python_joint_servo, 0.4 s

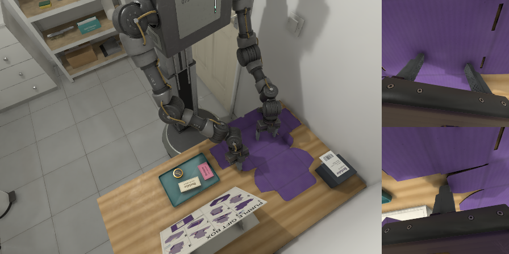R joints 26 4 -49 57 -2 -58 58, 570 -115 759, 41 -7 -91, 16 99 -1, 0. L joints 18 0 -18 62 -17 -66 7, 529 125 757, 20 -10 -98, 45 89 0, 84. Torso joints 915. Base. Camera 779 -504 1851, -44 27 -86, 61 79 -6
right.servo_j([0.446, 0.078, -0.847, 0.994, -0.034, -1.005, 1.013])
right.gripper.move(0.000)
left.servo_j([0.306, -0.008, -0.312, 1.088, -0.292, -1.148, 0.128])
left.gripper.move(0.084)
torso.move(0.915)
base.move(0.000, 0.000, 0.000)

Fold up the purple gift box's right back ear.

right.servo_j([0.467, 0.065, -0.843, 1.129, -0.078, -1.150, 1.050])
left.servo_j([0.311, -0.007, -0.323, 1.049, -0.287, -1.121, 0.121])
torso.move(0.914)
